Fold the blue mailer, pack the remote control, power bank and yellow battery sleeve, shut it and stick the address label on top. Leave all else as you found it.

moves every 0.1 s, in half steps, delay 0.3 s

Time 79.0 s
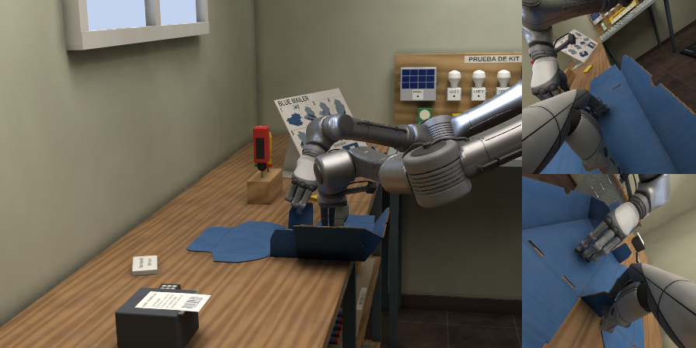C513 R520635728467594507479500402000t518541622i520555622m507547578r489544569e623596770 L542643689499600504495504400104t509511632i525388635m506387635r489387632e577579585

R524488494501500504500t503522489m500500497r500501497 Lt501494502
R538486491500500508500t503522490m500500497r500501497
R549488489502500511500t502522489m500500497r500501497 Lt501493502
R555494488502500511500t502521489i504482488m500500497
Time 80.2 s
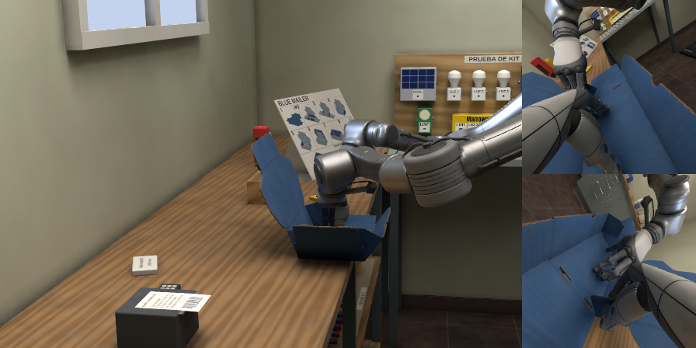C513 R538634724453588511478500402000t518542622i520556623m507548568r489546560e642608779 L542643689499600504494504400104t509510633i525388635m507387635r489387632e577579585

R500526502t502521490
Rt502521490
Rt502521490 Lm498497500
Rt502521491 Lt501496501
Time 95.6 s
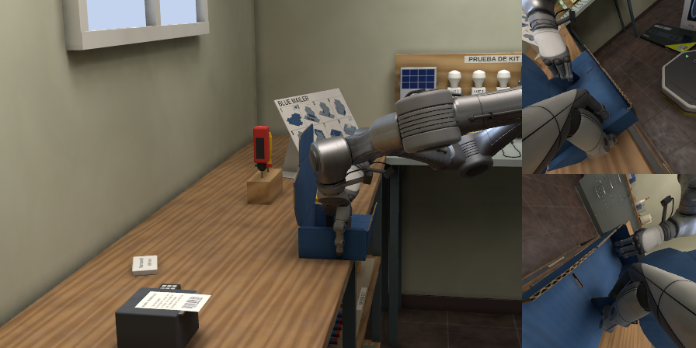C513 R542639724450586511479500402000t518541622i520555622m507549567r489547560e646611779 L541641666493596474477473406004t517460633i523440633m506439633r489436630e572556583

Rt500499499 L501510494530500492500t503471487r500501500
R502498500t500499499i500501499 L501510494530500492500t503472487
R502490500t499497500i499504500 L501510496528498493500t503472487
R502466500t499492500i499510500m500498503r500498504 L502510498t503473488i499514494m499506497r500501500
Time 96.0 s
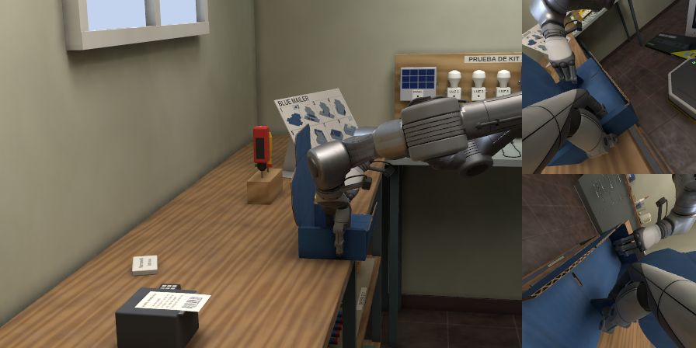C513 R542638725451586511478500403000t518540622i520556622m507549567r489547560e647611780 L541641666497599487476487404004t517460633i523440634m507439633r489437630e575559577

R502444498t498490500i498513501m500499504r500497507 Lt503474488m499507497
R503432495t498489500i498514501m500499509r500497507 Lt502474488m500508496r500502500
R512438482502502500500t498489500i498513501m500500509r500499506 Lt502474488
R528452452509506504500t499493500r500500504 Lt502474488
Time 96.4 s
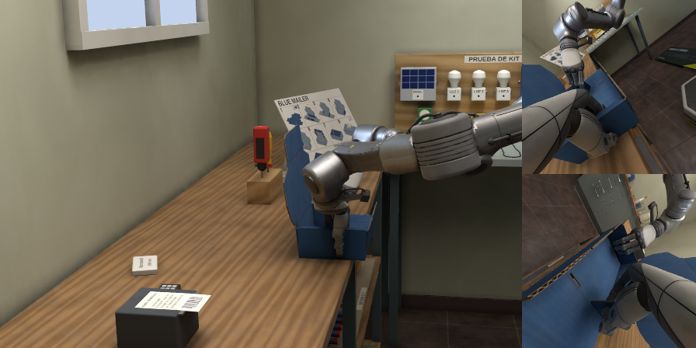C513 R542636725451586512477500403002t517536622i519561622m507548568r489546561e646610780 L541641666501600505477505403003t517458632i524439634m506438634r489437630e578565571

R544466421517510507500t499497500m500500504r500500503 Lt502474488r500503499
R553476405520512510500 Lt502474488
R557480399522512511500r500500501e472532433 Lt502474488
R557482399522510511500e466530424 Lt503474488
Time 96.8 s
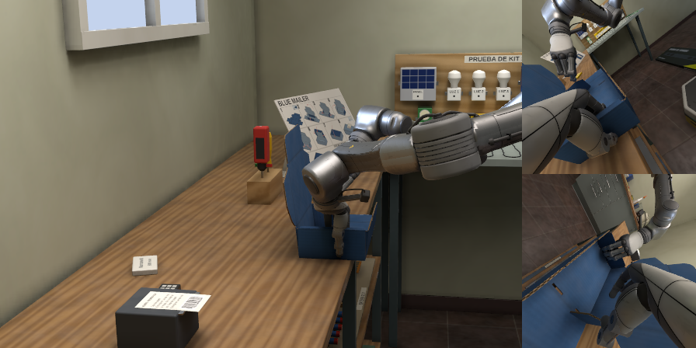C513 R544624720450585515476502403023t515523622i517577623m507547578r489544569e643606781 L541641666501600505477505403003t517458632i525439634m507439634r489438630e578565571

R550484402520510510500 Lt503474488
R534490413515508507500 Lt503474488i497515493
R517498426509506506500 Lt503474488
R502504439505502503500 Lt503474488
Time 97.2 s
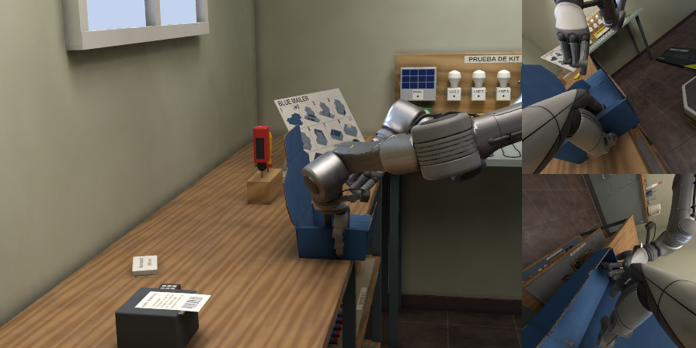C513 R555619701446578531467515407024t515523622i517579623m507547580r489544571e638612769 L541641666501600505477505403003t517458632i525439634m507439634r489438630e578564571

R492508445502500500500 Lt503474488
R486510448 Lt503474489
R483512450 Lt503475489
R483510450 Lt503475489
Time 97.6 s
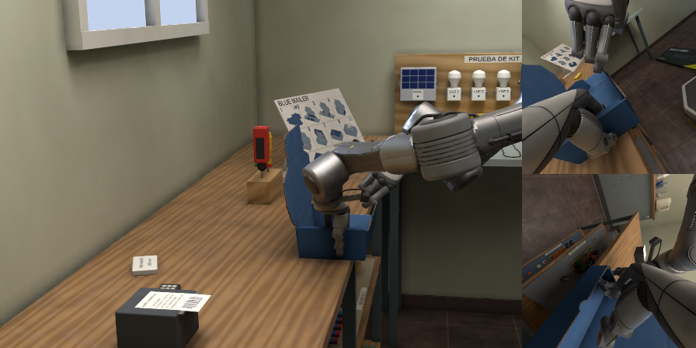C513 R559618685444573540462520410024t515523622i517579623m507547580r489544571e631615755 L541641666501600505477505403003t517458632i523439634m507439634r489438630e578565571

R484512456 Lt503475489
R487516473 Lt503475489
R490520490 Lt502475489m499508496
R496520499 Lt502475489
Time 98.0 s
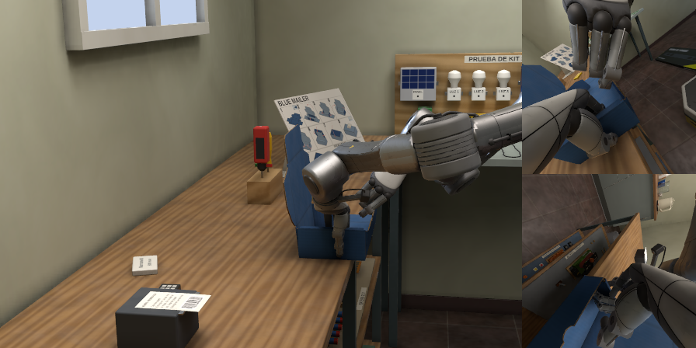C513 R556620675445573540462521410024t515523622i517579623m507547580r489544571e626614746 L541641666501600505477505403003t517458632i523439634m507439634r489438630e578565571

R500518502 Lt502475489
R502518502 Lt502475489
R502518502 Lt502475489
R504524503 Lt502475489
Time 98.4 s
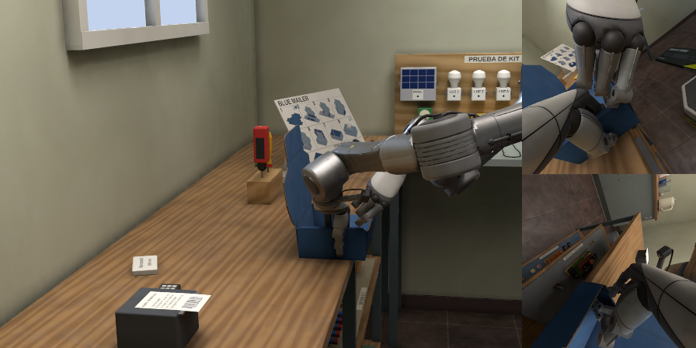C513 R553624671444573540462521410024t515523622i517579623m507547580r489544571e626615743 L541641666501600505477505403003t517458632i523439634m507439634r489438630e578565571

R503526505 Lt502475489
R501526506i499503502 Lt502475489
Ri499504503 Lt502475489
Ri499505504 Lt502475489
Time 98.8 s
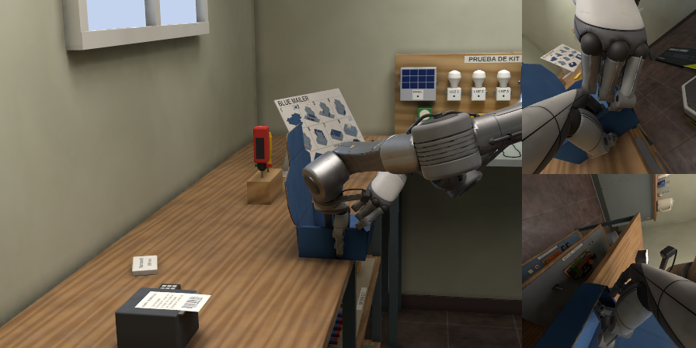C513 R553626670443573539462519409023t515523622i517576622m507547580r489544571e627616743 L541640666501600505477505403003t517458632i523439634m507439634r489438630e578565571

R498520508i499507505 Lt502475489
Lt502475489
R498522508i498508506 Lt502475489
R498526508i498509506 Lt502475489
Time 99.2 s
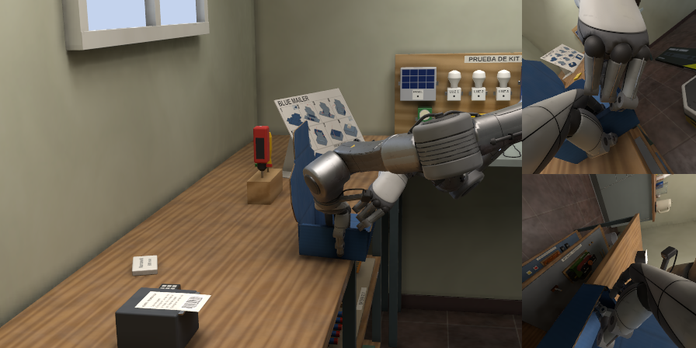C513 R554627670443573538463518409022t515523622i518575620m507547580r489544571e628617743 L541640666500600505476505403003t517458632i523439634m507439634r489438630e578565571

R498528508i498510506 Lt502476489
R498532508i498512505 Lt502476489
R498534510i498513505 Lt502476489
Ri498515505 Lt502476490
